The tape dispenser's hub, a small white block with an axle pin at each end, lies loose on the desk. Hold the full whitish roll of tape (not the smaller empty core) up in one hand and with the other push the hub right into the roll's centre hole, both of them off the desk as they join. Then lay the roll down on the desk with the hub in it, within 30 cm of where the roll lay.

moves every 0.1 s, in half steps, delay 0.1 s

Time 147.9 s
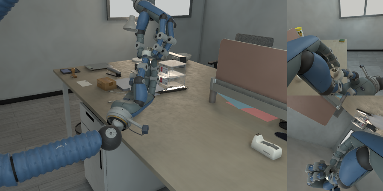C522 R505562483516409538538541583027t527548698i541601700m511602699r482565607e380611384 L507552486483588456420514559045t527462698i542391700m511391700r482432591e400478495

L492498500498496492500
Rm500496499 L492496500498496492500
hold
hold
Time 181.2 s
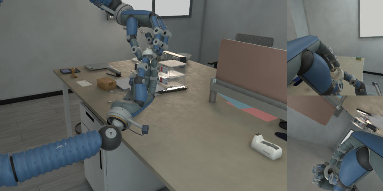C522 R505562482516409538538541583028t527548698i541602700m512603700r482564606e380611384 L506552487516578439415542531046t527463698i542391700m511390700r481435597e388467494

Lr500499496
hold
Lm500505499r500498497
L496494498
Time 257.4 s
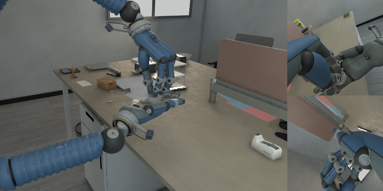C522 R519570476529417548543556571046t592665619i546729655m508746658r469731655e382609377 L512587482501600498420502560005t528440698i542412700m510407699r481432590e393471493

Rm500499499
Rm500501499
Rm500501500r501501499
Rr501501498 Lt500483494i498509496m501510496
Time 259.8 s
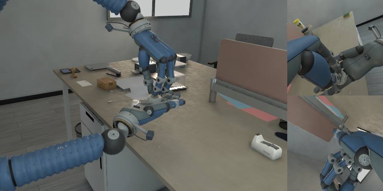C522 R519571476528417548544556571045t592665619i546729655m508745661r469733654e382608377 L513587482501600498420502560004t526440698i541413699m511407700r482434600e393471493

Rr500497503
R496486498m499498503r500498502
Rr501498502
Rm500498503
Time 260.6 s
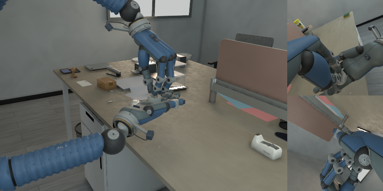C522 R519571476528417548543555571044t592665619i546729655m508743664r470731655e382608378 L512586482501600498420502560003t527439697i542413699m511408700r482434601e393471493

Rm500501500 L494502498r500500498e518518505
Lt500497499r500499497
Rm500501499r500499500 Lr500499497
Rm500501498r500500499 Lr500499497
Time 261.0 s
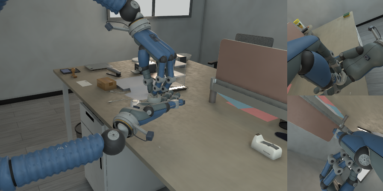C522 R519571476528417547544555571046t592665619i546729655m507746662r469731656e382609378 L512586482501600498420502560002t527439697i542413699m511408700r482434598e392471494

Rr500499500 Lr500499497
Lr500499497
Rm501497503 L496500498
Rr500498502 Lt500498500
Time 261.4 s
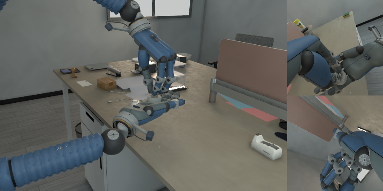C522 R519571476528417548543555571046t592665619i546729655m508747660r469730656e382609377 L512586482501600498420502560002t527438697i541414699m511408700r482432594e392471494

Rm500497503r500498502
Rr500500501
Rm500499502
Rm500499502r500499501
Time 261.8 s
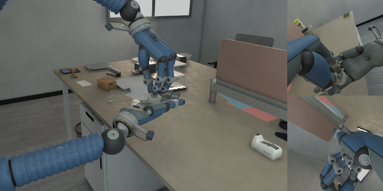C522 R519571476528417548543555571044t592665619i546729655m508743663r469730656e382609377 L512586482500600498420501560002t527438697i541414699m511408700r482432594e392471494

Rm500500501r500500501 Lr500500501
hold
Lr500501502
Rm500500499r501498502 L494506500r500501503
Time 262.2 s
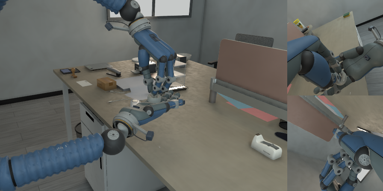C522 R519571476528417548543555571045t592665619i546729655m508744663r469732655e382609378 L512586482500600498420502560002t527438697i541414699m511408700r482432595e392471493

R498486498m500501498r501496504 L494510500502500500500t500498499r500501504
R498484500502500502500m500500499r501497502 L494514500r500501504
R498480500r500501499 L494516498
R498478502502500504500 L494520498502500500500
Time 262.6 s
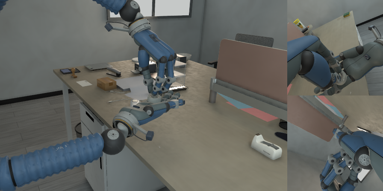C522 R519571476529417547543555571045t592665619i546729655m508745662r470729657e382609378 L512587482501600499420502560002t527438697i541414699m511407700r482434599e392471493

R496474502504500504500m501499502r500501499 L492522498r500500501
R496470502m501498503r500499500 L492526498
R496466504506500504500m500498503r500499501 L492530498502500500500
R498464506r500498502 L492534498
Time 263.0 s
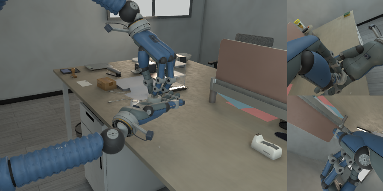C522 R519571476529417548543556571046t592665619i546729655m509746660r470733653e382609377 L512587482502600499420502560002t527439697i541414699m511408700r482434600e392471493

R496464506506500506500r500497503e511480512 L492536498502500500500
R496462506m499496505r500496504e510478510 L490538498
R496460506r499497504
Rm499495506r499497504 L490536498
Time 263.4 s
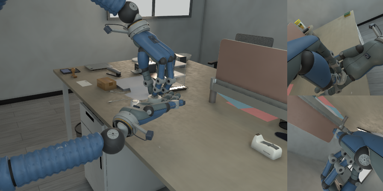C522 R519571476529417548543556570046t592665619i546729655m508747660r470732654e382608377 L513588482503600500420503560002t526439697i541415699m511408699r482434600e392470493

L490536498502502502500
Rm499494507
R496460506r500497505
Rr500496505
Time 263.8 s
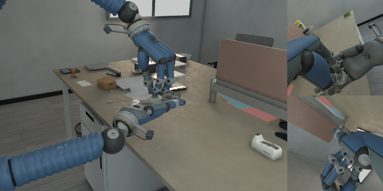C522 R519571476529417548544556570046t592665619i546729655m508746661r469732654e382608377 L513587482504600500420503560002t526439697i541415699m511408699r482434600e392470493

Rm500495506r500496505
hold
Rm500495506
hold
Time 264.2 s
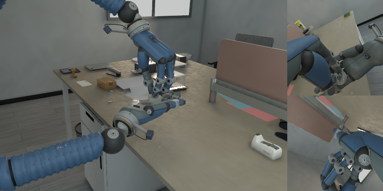C522 R519571476529417548544556570045t592665619i546729655m508745662r470732655e382608377 L513587482504600500420503560002t526439697i541414699m511407699r482434600e392470493

hold
hold
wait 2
Rr499496505
hold
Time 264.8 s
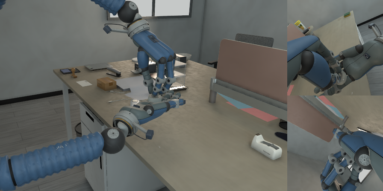C522 R519571476529417548544556570045t592665619i546729655m508745663r470732655e382608377 L513587482504600500420503560002t526439697i541414699m511407699r482434600e392470493

L490542500
R496460506508498510500m500496505 L488544501
Rr500496504 L488546501
R498458506 L488548501
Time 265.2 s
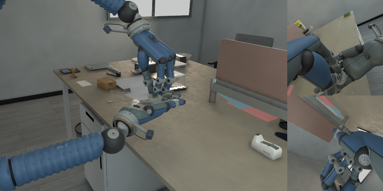C522 R519571476529417548544556570045t592665619i546729655m508745662r469732655e382608377 L513587482504600500420503560002t526439697i542414699m511407699r482434600e392470493

R498456506r500496504 L488550503
R498454508510498510500 L486552503
hold
R496452508m499495506
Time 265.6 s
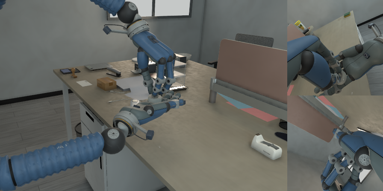C522 R519571476529417548543556571045t592665619i546729655m508745662r469730656e382608377 L512588482504600500420503560002t526439697i542414699m511407699r482434600e392470494

hold
hold
hold
hold
Rm500494507r500498503
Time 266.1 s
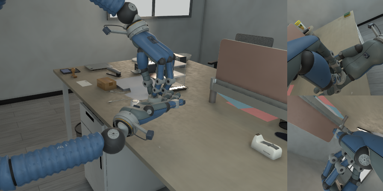C522 R519571476529417548543556571046t592665619i546729655m508746662r469730656e382608377 L512588482504600500420503560004t526441697i542414699m511407699r482434600e391469494

hold
L490542500
Lt501493499i499501500m500508498r500500499
Rr500495506
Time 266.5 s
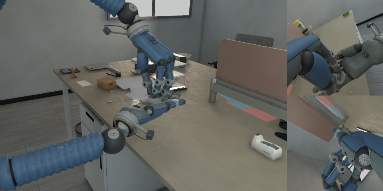C522 R519571476528417548543556571045t592665619i546729655m508745663r469733653e382608377 L512589482503600500420502560006t526441697i542414699m511404700r482434600e392470493

Rr500495507 Lt502491498i499502499r500500498
Rr500494507
Rr500493508 Lt502489497i499503499m499509497
Rm500496504r500491511
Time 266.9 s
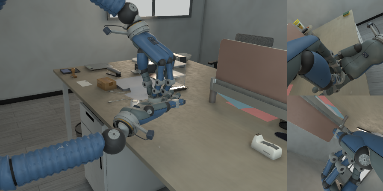C522 R519571476528417548544556571044t592665619i546729655m508743664r469733653e382608377 L512589482503600500420502560007t526442698i541414699m512404701r482434599e392470493

Rm500497503r500493508 Lt502487497i499504499m499510497r500499498
hold
Lt502486496i499504498m499511496
Rm500499501r500493508 Lt502485496i499505498r500500499
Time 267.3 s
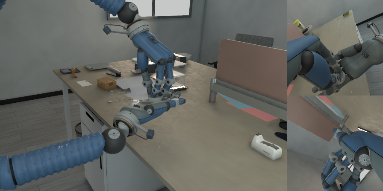C522 R519570476527417548544555571044t592665619i546729655m508743665r470731655e383608378 L512588482503600501420502560006t526441698i541414699m511405700r482433597e392470493

hold
Rm500499501 Lt502483495i499506498m500512496r500500498
hold
Rr499493508 Lt502482494m500513495r500499498
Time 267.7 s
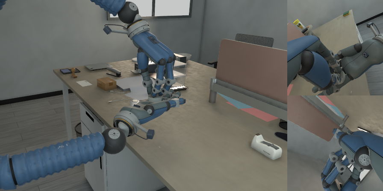C522 R519570476527417548544555571044t592665619i546729655m508743664r470731655e383607378 L512588482503600501420502560006t526441697i542414699m511405700r482433595e392470492

Rm500499502
Lt502480494i498507498r500499498
Rm500499501
Lt502479493i498507497m499514494
Rr500494508 Lt503478493i498508497r500500499
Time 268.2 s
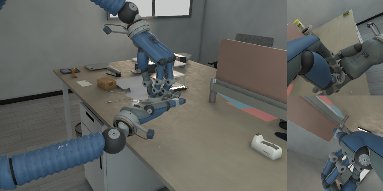C522 R519570476527417548544555571045t592665619i546729655m508744663r469731655e383607378 L512588482503600501420502560005t526441697i542415699m512405700r482432593e392470492

L490544500t502479494i498507497m499514495r500499498
R498462504509500512500 L490540500t502485496i499505498m499512496
R498466502r500493508 L490536500t501488497i499503499m499510497
R498472502509500512500 L490532498500500500500t501491498i499502499m499509497
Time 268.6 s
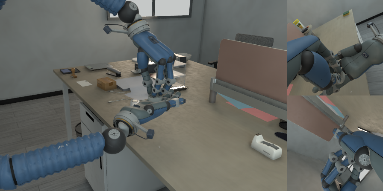C522 R519570477527417548544555571045t592665619i546729655m508744663r468734653e383607378 L512588482502600501420501560005t526440697i542414699m511404700r482431591e392470492

R500476500506500510500r501494507 L490526498t501493499m500508498r500500499
R498480500m500500501r501492509 L490522498502498500500t501494499i499501500
R498484500504500508500r502492509 L492518498t501495499m500507498
R498488498 L492514498i500501500r500500501
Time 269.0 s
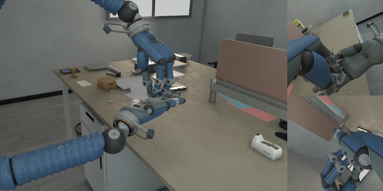C522 R519570476527417548544555571045t592665619i546729655m508745662r469730656e383608378 L512588482502600502420501560006t526441698i541413699m511404701r482431590e391470491

R498492498504500506500m501499502 L492510498500500502500t501496499r500501502
R498498498m501499501r501496504 L492504498e520518503
R498500498502500504500m500501499 L494498498502500502500r500501502e518518501
R498500496m500498502 L494498500r500501502e516516501
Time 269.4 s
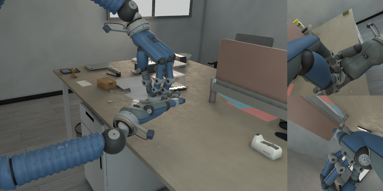C522 R519570476527416547544555571045t592665619i546729655m508745663r470726661e382608378 L511587482502600502420500560007t526442698i542414699m511404700r482432592e391470490

Rm500499501r501500500 Lr500501503e518518499
Rm500500499r501501499 Lt500495499i499500500m500506498
Rm500502497r500502498 Lt500495499
Rr500503496 Lr500500501
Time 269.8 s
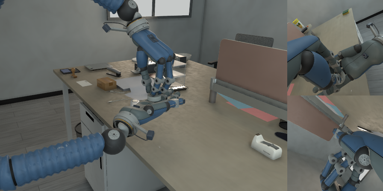C522 R519570476528416547543555572044t592665619i546729655m508742666r471726661e382608378 L511587482502600503420499560007t527443698i541414699m511405700r482433595e391470490

Rm499503496r499504496
Rm499503495r499504495
Rm499503494
Rm500504493r500501499
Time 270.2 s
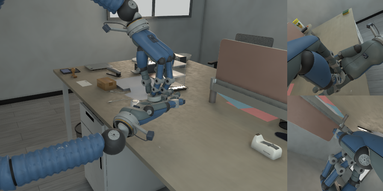C522 R519570476528416547543555572044t592665619i546729655m508742666r470730656e382608378 L511587482502600503420500560008t527443698i541414699m511406700r482433595e391470490

Rm500503494 L496498498t499495499r500500501
Rm500501499
Rm500499502
Lt500495498
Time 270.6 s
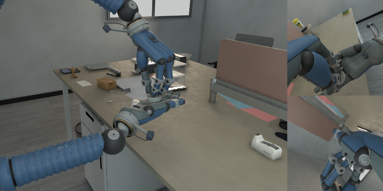C522 R519571476528416547543555572046t592665619i546729655m507746660r469732655e382608378 L511587482501600503420499560008t527443699i541413699m511406700r482433596e391470490

hold
Lt500496499r500501501
hold
hold
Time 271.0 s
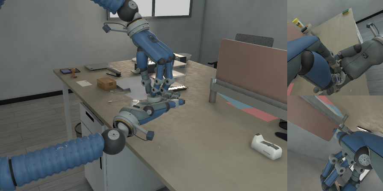C522 R519571476528416547543555572045t592665619i546729655m507745662r469731655e382608378 L511587482501600503420499560007t527443698i541413699m512406700r482434597e391470490

Rr500499501
hold
hold
Lt500497499m500503499
Lt500499500m500501500
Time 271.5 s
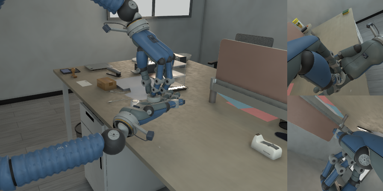C522 R519571476528416547543555572045t592665619i546729655m507745662r469731656e382608378 L511587482501600503420499560007t527443698i541413699m512406700r482434597e391470490

Lt500501500i500499500m500499500
Lt500502500i500497500m500498500
Lt500504500i500496500m500497500
Lt500505500i500495500m500495500
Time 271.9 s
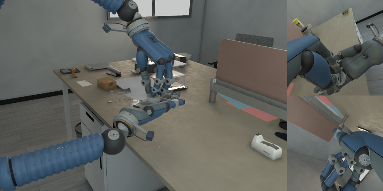C522 R519571476528417547543555571045t592665619i546729655m507745662r469731656e382608377 L511587482501600503420499560009t527444699i541412699m512405700r482434597e391470490

Rr500501499 Lt500507499i500490500m500494499r500501504
Lt499504499m500497499r500501507
Lr500501507
Li501498500m499501500
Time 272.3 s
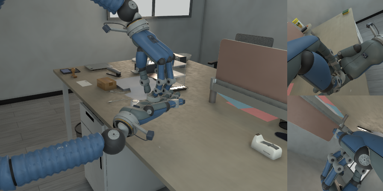C522 R519570476528416547543555572045t592665619i546729655m507745662r469732655e382608378 L511587482501600503420499560024t527451698i541402699m512399700r482435601e391470490

Lr500500502
Lm500501500
Lr500500501
Lr500500501
L498494498
L498482498
L496468500498498498500
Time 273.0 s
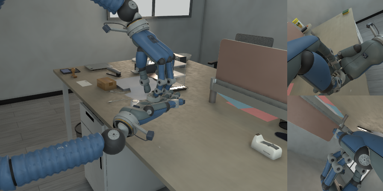C522 R519570476528416547543555572045t592665619i546729655m507745662r469732655e382608378 L511587482501600503420499560025t526451698i542400699m511400700r482435606e391470490

L496462502490490490500
L492466504481482481500
L490472508475476475500
L490476510473474473500
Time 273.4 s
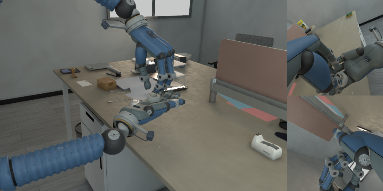C522 R519570476528416547543555572045t592665619i546729655m507745662r469732655e382608378 L511583482506600499418505556025t526451698i542400699m511400700r482435606e387467493

L490478508477478475500
L490484506479482481500e494494620
L492486502483484485500e500504590
L490490502483486487500e504506544
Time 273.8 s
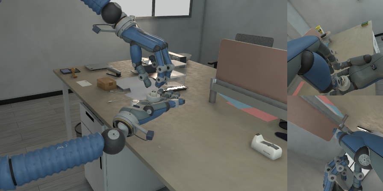C522 R519570476528416547543555572045t592665619i546729655m507745662r469732655e382608378 L511579483522597487413525542025t526451698i542400699m511400700r482435606e381460515

L490488502483486487500
L490488504483484485500
L492488504487486487500e511504437
L496492504e514508457
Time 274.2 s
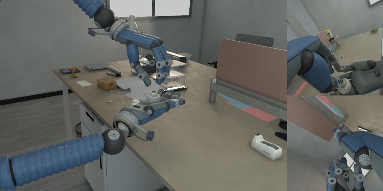C522 R519570476528416547543555572045t592665619i546729655m507745662r469732655e382608378 L511577483531593480412536532025t526451698i542400699m511400700r482435606e378458516

Le517510485
L498496500500500500500
L498496498
hold
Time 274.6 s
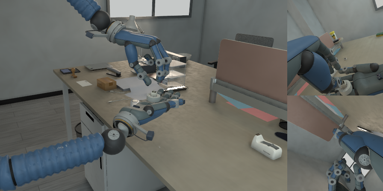C522 R519571476528416547543555572045t592665619i546729655m507745662r469732655e382608378 L511576484535591478413540527025t526451698i542400699m511400700r482435606e378458510

hold
hold
L496496498
L496496498
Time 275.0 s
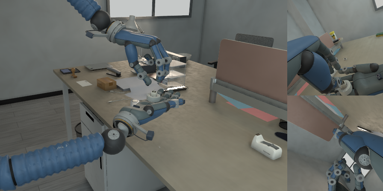C522 R519570476528416547543555572045t592665619i546729655m507745662r469732655e382608378 L511576484535591478413540527025t526451698i542400699m511400700r482435606e378458510

L496496496
L498496496
hold
hold
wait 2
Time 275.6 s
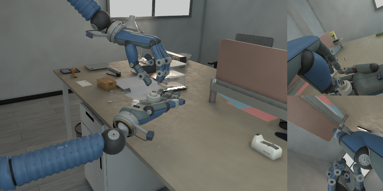C522 R519571476528416547543555572045t592665619i546729655m507745662r469732655e382608378 L511576484535591478413540527025t526451698i542400699m511400700r482435606e378458510

L496496498t509496501i501490502m500498501
Lt548475494i504458502m501473507r500501513
Lt574448474i505411485m500422504r497482558
Lt567424448i503396462m498382478r491412582
Lt525417433i500427461m496396460r489345537
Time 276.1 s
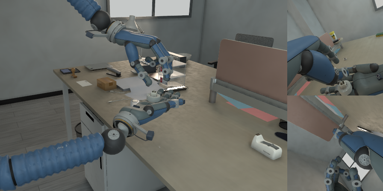C522 R519570476528416547543555572045t592665619i546729655m507745662r469732655e382608378 L511576484535591478413541527043t577426691i546351700m512364708r481436631e378458510

Lt488434445i499468476m496445466r492366490
Lt482465471i500487487m498482484r497432469
Lt489489492i498499500m499495495r499482484
Lt499513511i489537529m498537523r500508507
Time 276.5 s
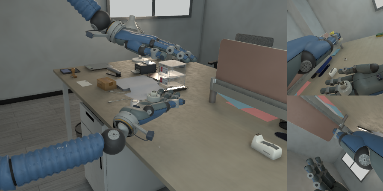C522 R519570476528416547543555572045t592665619i546729655m507745662r469732655e382608378 L511576484535591478413541527042t598337619i546277661m508262670r470279665e378458510

Lt492536521i485591546m499612527r504573530
Lt475557519i489628531m502655473r509640500
Lt454568502i496598508m504615427r511634437
Lt457556491i500549496m503548436r508574418
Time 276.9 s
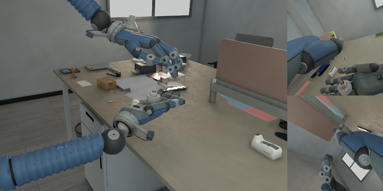C522 R519571476528416547543555572045t592665619i546729655m507745662r469732655e382608378 L511576484535591478412540527000t583371639i530366705m507382690r474362690e378458510

Lt472533493i501514497
Lt486513494i501505499m501502490
Lt494504496i500503499r500500495
Lt498503497i500503499
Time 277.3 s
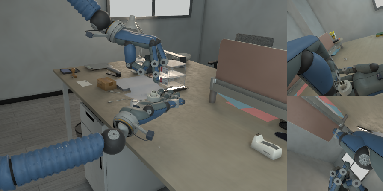C522 R519570476528416547543555572045t592665619i546729655m507745662r469732655e382608378 L511576484535591478413540527000t541427632i531416701m510430624r482436609e378458510

L496502498t498501497i501506498m500500499
L496510498i501504499
Rr500499501 L496518498
L498522498
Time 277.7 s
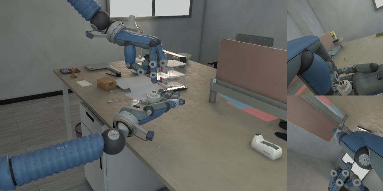C522 R519571476528416547543555572045t592665619i546729655m507745662r469732655e382608378 L511577484535591478413540527000t538430629i532423699m511430620r482436606e378458510

L498520498
L498514498
L498506498
hold
